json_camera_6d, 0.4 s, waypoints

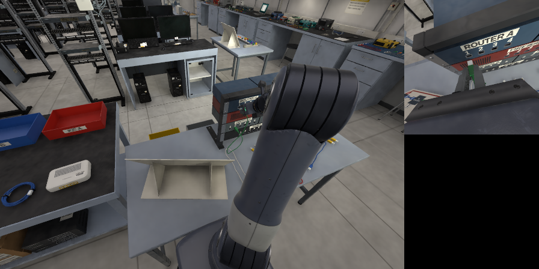R 203 -115 754, -25 2 97, 94 -26 24, 13. Base. Head -20 45. Camera 753, 0 -71 -71
{"arm": {"position": [0.203, -0.115, 0.754], "rotation": [-0.252, -0.967, -0.044, 0.935, -0.255, 0.245], "gripper": 0.013}, "base": [0.000, 0.000, 0.000], "head": [-0.351, 0.785]}

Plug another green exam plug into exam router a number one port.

{"arm": {"position": [0.201, -0.121, 0.760], "rotation": [-0.252, -0.967, -0.044, 0.935, -0.255, 0.245], "gripper": 0.000}, "base": [0.000, 0.000, 0.000], "head": [-0.350, 0.785]}
